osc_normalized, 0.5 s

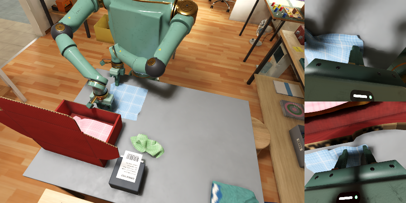R 492 -27 13, 0 0 -100, 13 -99 0, 46. L 295 -58 15, 25 3 -97, -96 -12 -25, 0. Base. Camera 920 361 784, -59 -17 -79, -35 93 6

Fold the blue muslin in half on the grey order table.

[0.000, 0.000, 0.000, 0.000, 0.000, 0.000, 0.16, -0.036, -0.007, -0.001, -0.007, 0.039, 0.000, 1.00, 0.000, 0.000, 0.000]
